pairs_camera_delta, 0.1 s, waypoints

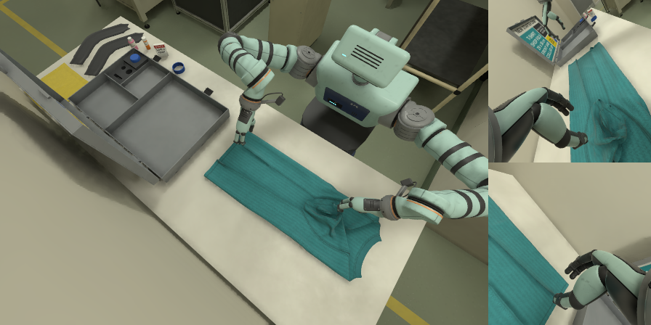R 9 -90 758, 9 34 94, -55 80 -24, 38, tips 12 14 105, 18 65 105, 3 65 105. L 336 146 711, 1 41 91, 98 18 -9, 44, tips 13 -11 105, 17 -67 106, 3 -67 106. Base. Camera 906, -4 -39 -92

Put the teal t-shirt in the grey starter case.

R: position x=-1 y=+0 z=+0 rotation rx=-0.2 ry=+0.2 rz=+0.3 grip=+1 thumb thumb_x=+0 thumb_y=+0 thumb_z=+0 index index_x=+0 index_y=+0 index_z=+0 | L: position x=-13 y=+6 z=-27 rotation rx=+1.3 ry=+0.0 rz=-3.2 grip=+1 thumb thumb_x=+0 thumb_y=+0 thumb_z=+0 index index_x=+0 index_y=+0 index_z=+0 middle middle_x=+0 middle_y=+1 middle_z=+0
